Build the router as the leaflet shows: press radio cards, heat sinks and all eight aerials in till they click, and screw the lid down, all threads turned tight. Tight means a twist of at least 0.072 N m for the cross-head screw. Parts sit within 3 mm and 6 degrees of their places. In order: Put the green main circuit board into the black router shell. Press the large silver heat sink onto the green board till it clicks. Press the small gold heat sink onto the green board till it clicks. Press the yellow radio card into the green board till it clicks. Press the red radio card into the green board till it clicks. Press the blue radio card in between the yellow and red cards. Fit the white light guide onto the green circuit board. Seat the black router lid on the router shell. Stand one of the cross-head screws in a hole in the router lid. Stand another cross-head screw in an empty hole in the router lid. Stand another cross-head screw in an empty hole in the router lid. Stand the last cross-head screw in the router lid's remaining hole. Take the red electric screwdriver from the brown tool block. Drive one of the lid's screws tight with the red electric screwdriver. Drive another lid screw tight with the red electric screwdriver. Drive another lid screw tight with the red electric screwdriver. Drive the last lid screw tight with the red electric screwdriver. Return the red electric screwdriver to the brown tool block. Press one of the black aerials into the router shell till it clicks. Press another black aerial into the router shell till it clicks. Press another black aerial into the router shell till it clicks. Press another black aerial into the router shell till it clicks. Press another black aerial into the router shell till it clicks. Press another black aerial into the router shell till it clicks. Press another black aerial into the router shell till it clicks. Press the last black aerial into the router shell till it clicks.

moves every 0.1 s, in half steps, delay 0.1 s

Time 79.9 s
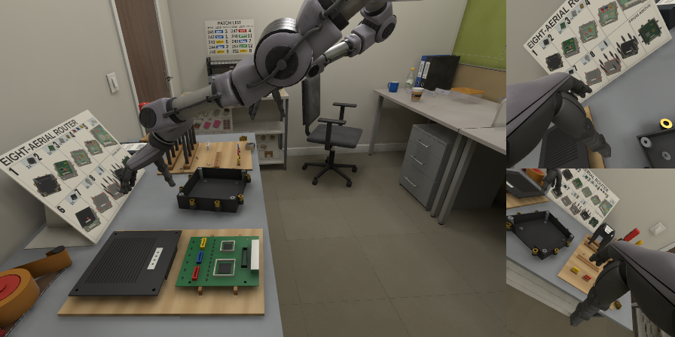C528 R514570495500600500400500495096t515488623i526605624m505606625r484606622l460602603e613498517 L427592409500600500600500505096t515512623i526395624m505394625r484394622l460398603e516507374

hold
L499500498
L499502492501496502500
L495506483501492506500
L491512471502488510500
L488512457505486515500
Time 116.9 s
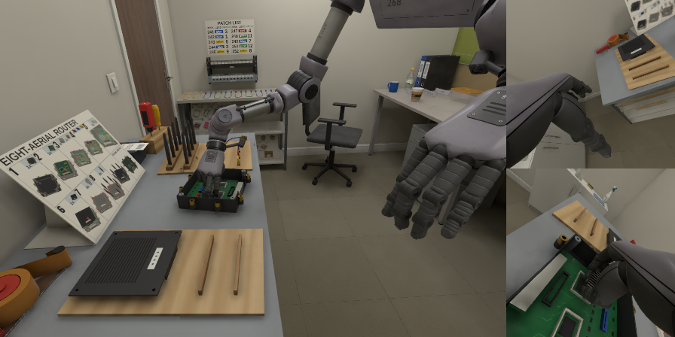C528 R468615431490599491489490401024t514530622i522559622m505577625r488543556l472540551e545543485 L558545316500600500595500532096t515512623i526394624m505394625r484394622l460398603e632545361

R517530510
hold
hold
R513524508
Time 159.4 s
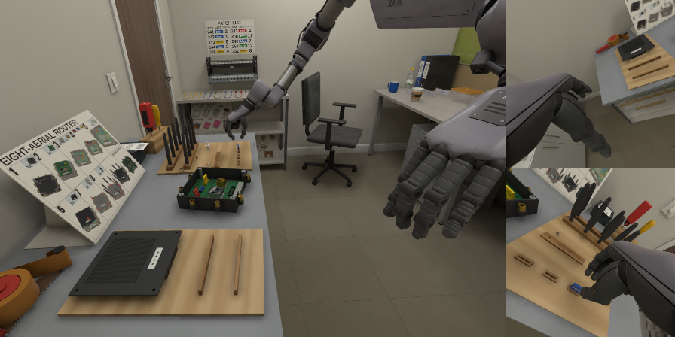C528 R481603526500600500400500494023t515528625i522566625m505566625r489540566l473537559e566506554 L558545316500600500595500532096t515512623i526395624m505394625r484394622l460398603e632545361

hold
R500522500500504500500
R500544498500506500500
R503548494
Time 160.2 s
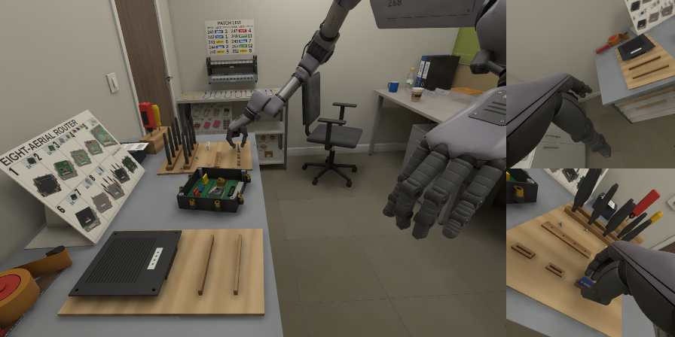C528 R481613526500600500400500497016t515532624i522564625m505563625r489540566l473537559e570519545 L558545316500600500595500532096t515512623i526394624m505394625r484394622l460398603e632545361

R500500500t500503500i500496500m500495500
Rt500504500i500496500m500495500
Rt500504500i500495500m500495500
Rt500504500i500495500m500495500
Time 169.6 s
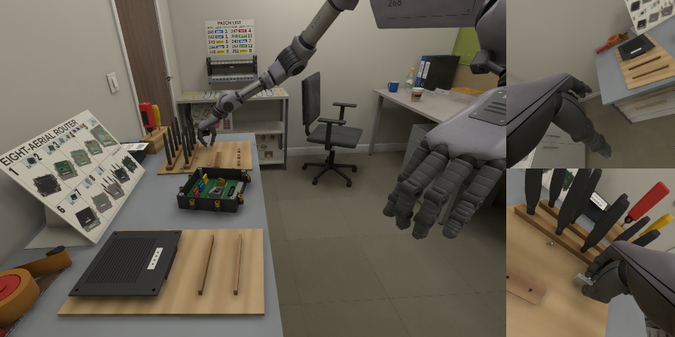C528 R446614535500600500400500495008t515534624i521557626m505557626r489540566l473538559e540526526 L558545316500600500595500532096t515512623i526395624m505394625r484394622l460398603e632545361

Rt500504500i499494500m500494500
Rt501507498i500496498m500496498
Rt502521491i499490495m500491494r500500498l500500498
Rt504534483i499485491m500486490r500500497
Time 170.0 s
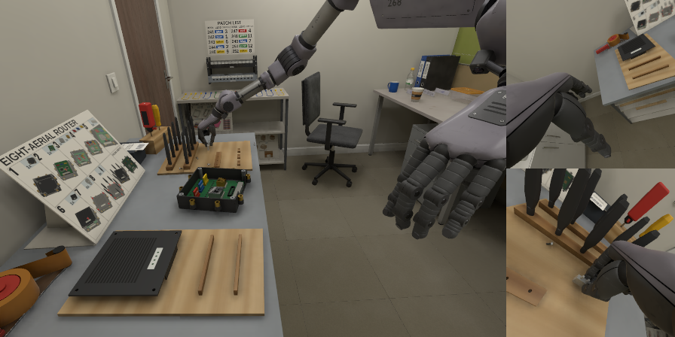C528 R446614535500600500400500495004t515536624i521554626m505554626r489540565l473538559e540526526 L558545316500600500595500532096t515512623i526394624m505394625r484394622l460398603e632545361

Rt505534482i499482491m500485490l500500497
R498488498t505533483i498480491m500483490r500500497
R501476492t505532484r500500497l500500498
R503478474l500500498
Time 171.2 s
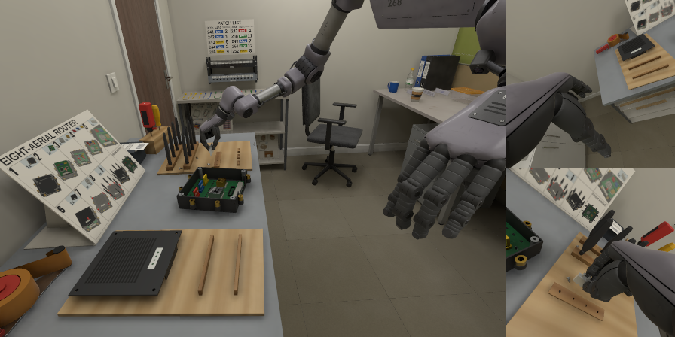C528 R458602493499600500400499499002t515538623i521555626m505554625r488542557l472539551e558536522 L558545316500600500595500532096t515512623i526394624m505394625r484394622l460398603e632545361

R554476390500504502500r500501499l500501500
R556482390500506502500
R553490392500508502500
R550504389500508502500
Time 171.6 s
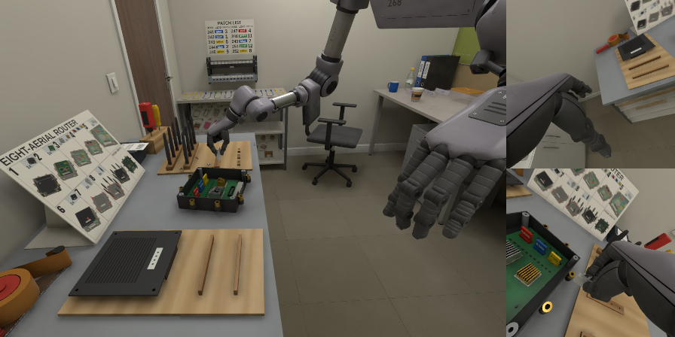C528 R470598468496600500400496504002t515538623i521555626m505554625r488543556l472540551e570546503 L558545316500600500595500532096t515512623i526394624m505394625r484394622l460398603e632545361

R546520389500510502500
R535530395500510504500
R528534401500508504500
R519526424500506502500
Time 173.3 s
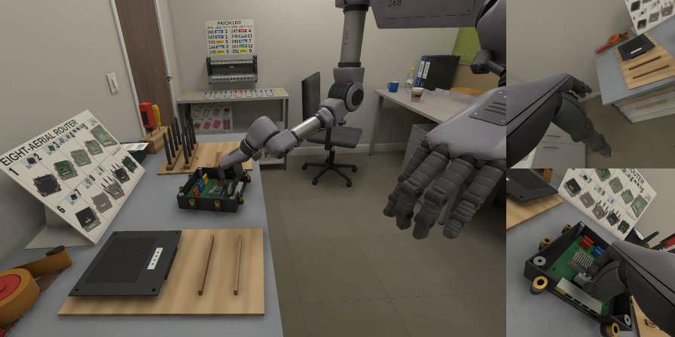C528 R480613438494600500401494512002t515538623i521554626m505554625r488543556l472540551e578549472 L558545316500600500595500532096t515512623i526395624m505394625r484394622l460398603e632545361

hold
R500502502
R500500502t503525489i499484493m500487493
Rt501509497i500494498m500496498
Rt500499500i500501500m500501500
hold
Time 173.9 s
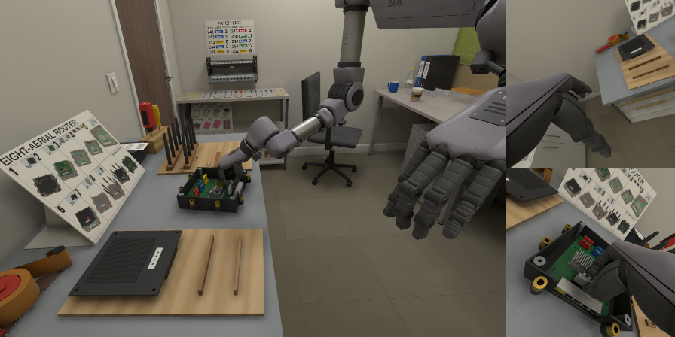C528 R480613438494600500401495512004t515536624i521555626m505555625r488543556l472540551e578549472 L558545316500600500595500532096t515512623i526395624m505394625r484394622l460398603e632545361

Ri500501500
Rt500499500m500500499
Rt500497500i500502500m500502500
Rt500492500i501509499m500508499r500499503l500499502
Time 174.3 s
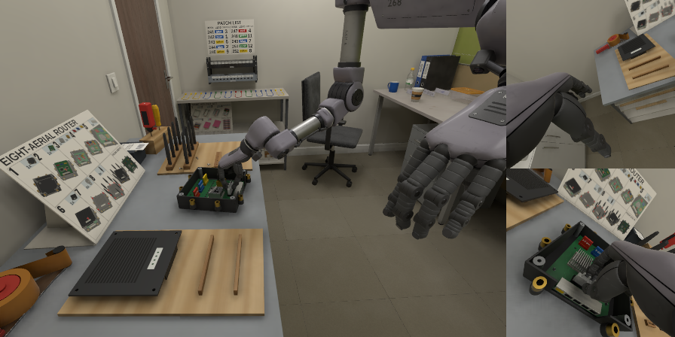C528 R480613438494600500401495512006t515536623i521557626m505557625r488543556l472540551e578549472 L558545316500600500595500532096t515512623i526395624m505394625r484394622l460398603e632545361

Rt499491501i501508499m500508500r500498506l500499504
Rt499491501i500505499m500505500r500498508l500499504
R500498500t499490502l500499505
R500480498t499489502i500505501m500499500r500499504l500499504
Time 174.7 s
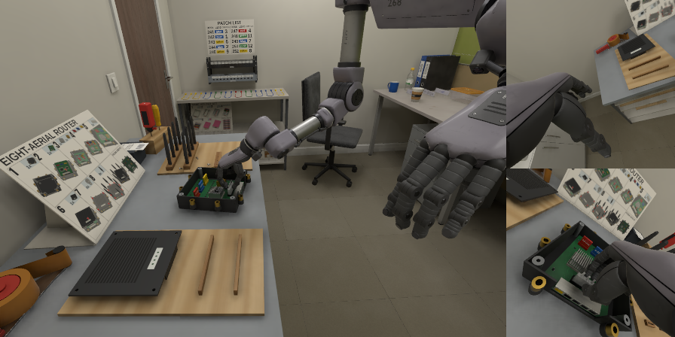C528 R480613439494600500401494512015t516533623i522561624m505564625r489540563l473539556e578549472 L558545316500600500595500532096t515512623i526395624m505394625r484394622l460398603e632545361

R500458498t499490502i500505502l500499503
R500434498t500497501i500501501r500500502l500499502
R500418500t500505500i500499500
R500410500
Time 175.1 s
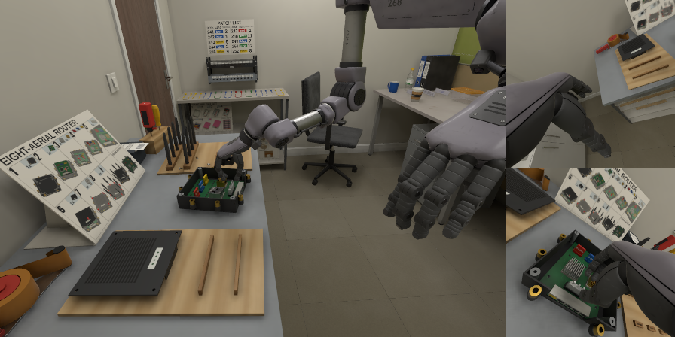C528 R480599439494600500401494512024t515525625i522565626m505563625r489540566l473538559e580549472 L558545316500600500595500532096t515512623i526395624m505394625r484394622l460398603e632545361

R500414500t500505499
R500430500i500499500
R500454500
R500478500
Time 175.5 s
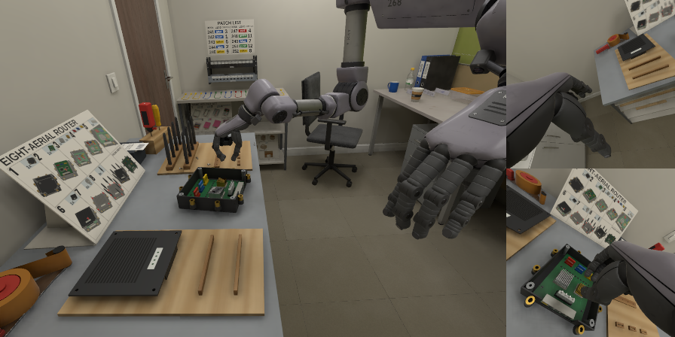C528 R480584439494600500401494512018t515530624i522563625m505563625r489540566l473538559e580549469 L558545316500600500595500532096t515512623i526394624m505394625r484394622l460398603e632545361

hold
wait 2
Lt500503499i501495498m500498499
Lt500512495i501491495m500490495r499495497l500498499
R500498500 Lt500519490i502478485m500482489r499490494l499494496
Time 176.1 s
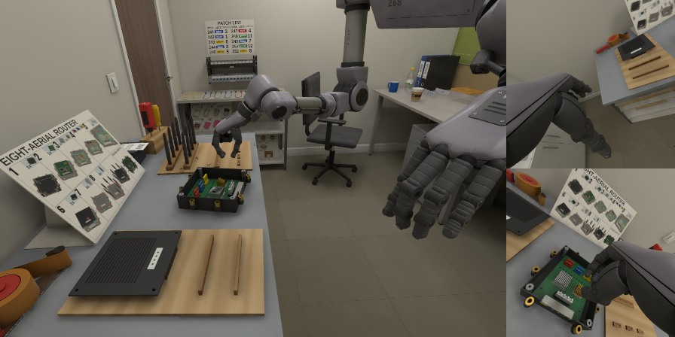C528 R480584439494600500401494512018t515530624i522563625m505563625r489540566l473538559e580549469 L558545316500600500595500532096t515516622i526391623m505391624r484393621l460398603e632545361

Lt500522485i503478483m500482486r498482488l497486489
Li502483484m500483486r498481486l495480482
Ll496484485
Lm500493494r499493494
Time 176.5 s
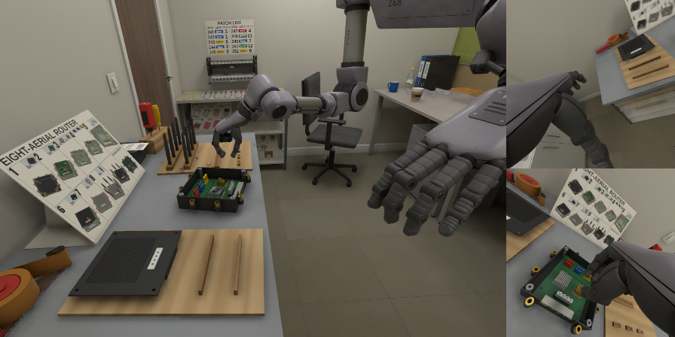C528 R480583439494600500401494512018t515530624i522563625m505563625r489540566l473538559e580549469 L558545316500600500595500532096t515537608i529369605m505369608r482372607l456380588e632545361

Lr499495495l499496495
Ri500501500 Ll499497496
Rt500493502i501512501m500505501r500500501
Rt499471502i503535498m500520501r500500513l500499507
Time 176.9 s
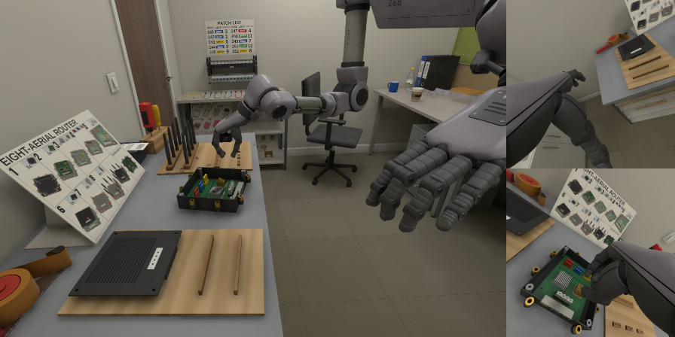C528 R480583439494600500401494512021t515529624i522566626m505564625r489540566l473538559e580549469 L558545316500600500595500532096t515537607i529368604m505366605r481367602l455375582e632545361

Rt500452496i505554489m500549494r499525541l499507529
Rt501444483i506553480m500559483r494571543l492542544
Rt501460482i504533483m500549479r492588521l483583519
Rt501477485i502517487r494563499l484577496
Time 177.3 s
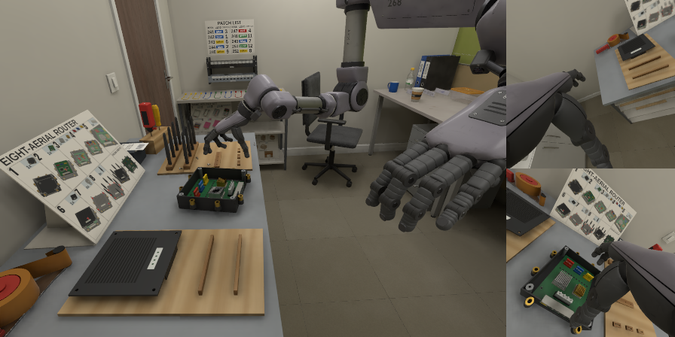C528 R480583439494600500401495512096t516474617i528625610m505624613r484601615l466577605e580549469 L558545316500600500595500532096t515537607i529368604m505366605r481367602l455375582e632545361

Rr497531488
Rr499511493l497512489
Rt500498498l499506493
hold
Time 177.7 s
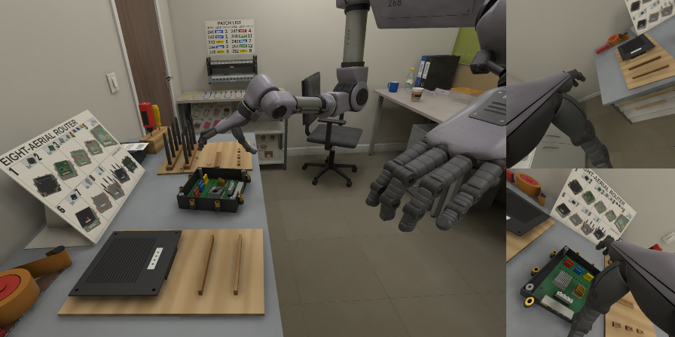C528 R480583439494600500401494512096t516463607i529632604m505633605r481632602l456623585e580549469 L558545316500600500595500532096t515537607i529368604m505366605r481367602l455375582e632545361

B505501497
B514502492
B524502486
B534502481
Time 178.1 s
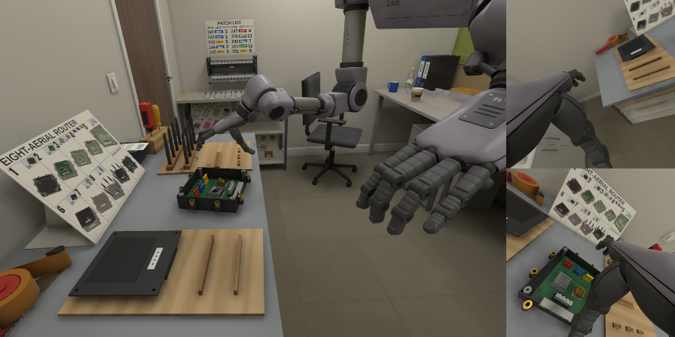C528 R476583438494600500401494514096t516462607i529632604m505634605r481633602l455625581e577549466 L551545313500600500595500530096t515537607i529368604m505366605r481367602l455375582e626545357

B543503475
B550504471
R498500498 B556504467
B559504465
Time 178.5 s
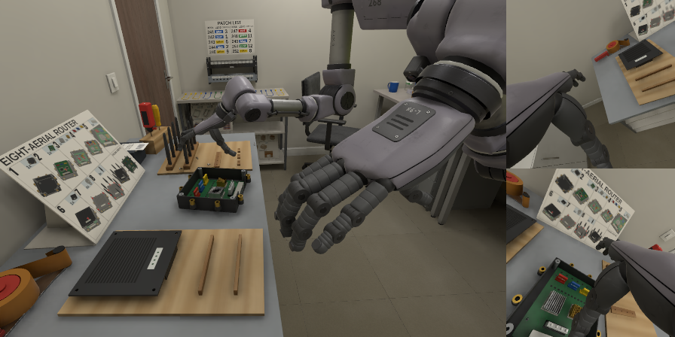C528 R459583437494600500403494523096t516462607i529632604m505634605r481633602l455625581e562549457 L523545306500600500598500522096t515537607i529368604m505366605r481367602l455375582e602545344

B564504463
B567504462
B568504461
B566504461
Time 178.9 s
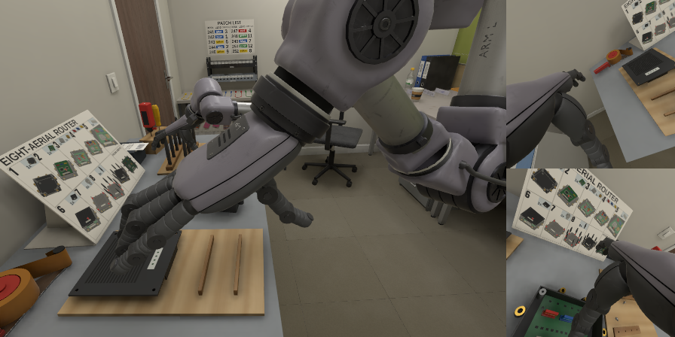C528 R436583439495600501406494534096t516462607i529632604m505634605r481633602l455625581e541549446 L485545301500600500599500510096t515537607i529368604m505366605r481367602l455375582e567545329

B562503463
B559503465
B552503470
B546504473
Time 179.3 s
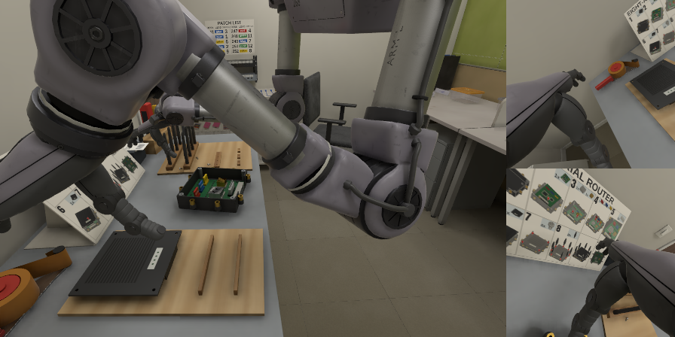C528 R416583443495600502410494544096t516462607i529632604m505634605r481633602l455625581e521549438 L449545301500600500600500499096t515537607i529368604m505366605r481367602l455375582e534545320

B538503478
B531502482
B520502488
B510501494
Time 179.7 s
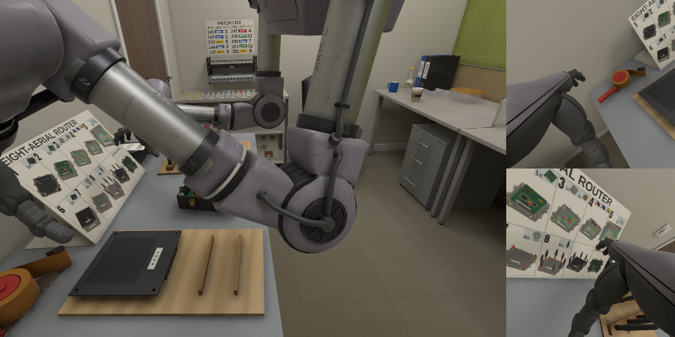C528 R405583445495600502413494549096t516462607i529632604m505634605r481633602l455625581e510549435 L430545302500600500600500494096t515537607i529368604m505366605r481367602l455375582e517545316

hold
hold
hold
hold
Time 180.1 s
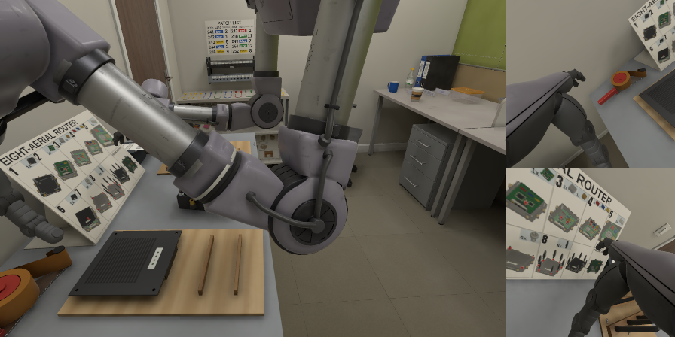C528 R405583446495600502413495549096t516462607i529632604m505634605r481633602l455625581e509549435 L430545302500600500600500493096t515537607i529368604m505366605r481367602l455375582e516545316

hold
hold
R505500495500486500500 L500520506500514500500
R511502489500468500500 L500542515502532499500
R517508485498448499500 L502568520502550499500
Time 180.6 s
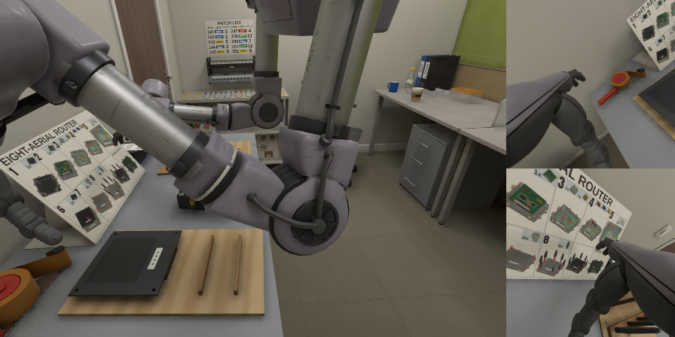C528 R405583445495600502409494542096t516462607i529632604m505634605r481633602l455625581e512549436 L430548303500600500599500485096t515537607i529368604m505366605r481367602l455375582e518545314

R518512483498434499500 L498588523502564499500
R523518479498424499500 L496602524504572499500
R527526472495420497500 L499610519504574499500
R537534461497418497500 L500612515504574499500
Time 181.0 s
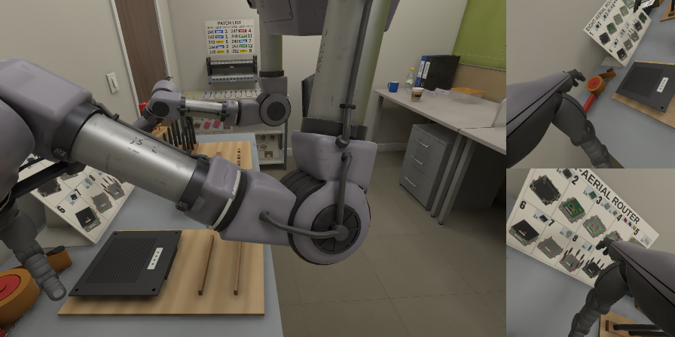C528 R410587440496600499400496491096t516462607i529632604m505634605r481633602l455625581e516549448 L430568308502600501580499440096t515537607i529368604m505366605r481367602l455375582e519544311

R544544450497416497500 L498610515502572499500
R548552441496418495500 L499606513502568499500
R549556438496418495500 L502604514502566499500
R546556435497416497500 L504600515500562500500
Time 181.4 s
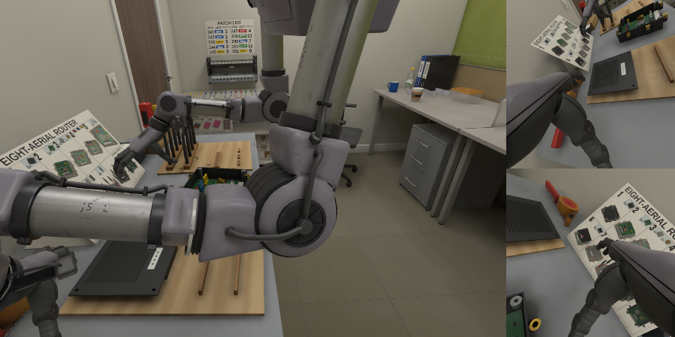C528 R420597428501600497425499434096t516462607i529632604m505634605r481633602l455625581e516549451 L430593311504600502537500407096t515537607i529368604m505366605r481367602l455375582e506542315

R542552441499418496500 L505590517499554498500
R535546449499422496500 L506570513499538498500
R527540457499430496500 L502546508500522500500
R522530467499448496500 L503522503
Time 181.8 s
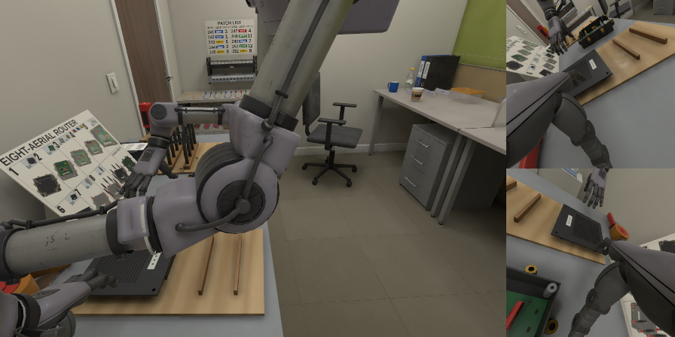C528 R429608416504600499476500403096t516462607i529632604m505634605r481633602l455625581e508549445 L431611314506600501502501400096t515537607i529368604m505366605r481367602l455375582e494538320

R516522477499464496500 L501506502498502501500
R509512489499482498500
hold
R500500500
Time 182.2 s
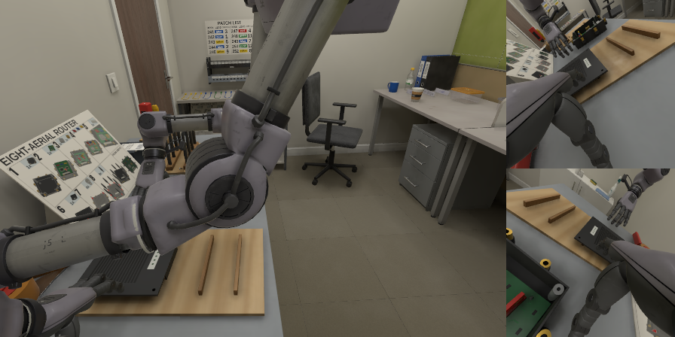C528 R432612412505600500499500400096t516462607i529632604m505634605r481633602l455625581e504549442 L431612315505600500500500400096t515537607i529368604m505366605r481367602l455375582e494538320

hold
R499502498 L499502498
R497514497501500498500 L497514497499500498500
R496526493 L494526493501498496500
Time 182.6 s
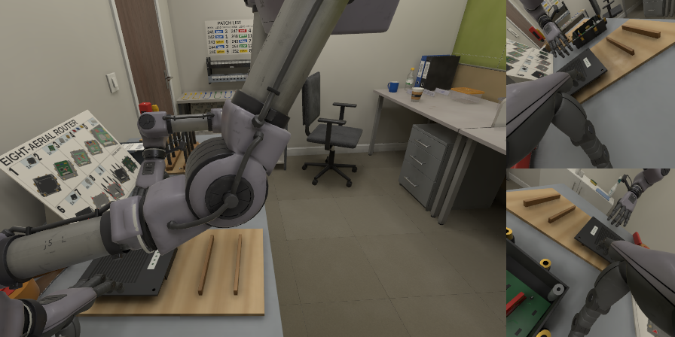C528 R432613412506600500498500400096t516462607i529632604m505634605r481633602l455625581e503549441 L431614314506600500500500400096t515537607i529368604m505366605r481367602l455375582e492538320

R495532491501502498500 L492530492
R496532493 L494530493499500498500
R499528496 L497526497
R499520498 L498520501
